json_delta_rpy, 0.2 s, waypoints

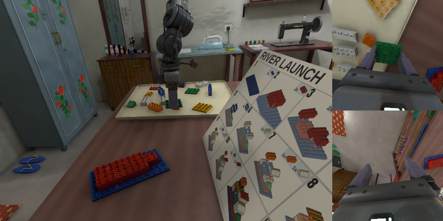R 280 -146 213, 0 0 -100, 0 100 0, 94. L 205 400 65, 0 0 -100, 95 -30 0, 62. Base. Camera 809 172 351, -85 28 -45, 35 93 -9

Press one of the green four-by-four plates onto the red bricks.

{"right": {"position": {"x": 0.3, "y": -0.2, "z": 0.3}}, "left": {"position": {"x": 33.4, "y": -39.9, "z": 0.1}, "rotation": {"roll": 0.0, "pitch": 0.0, "yaw": 3.3}, "grip": 0.54}, "base": {"forward": -0.1, "left": 0.2, "turn_left": 0.0}}
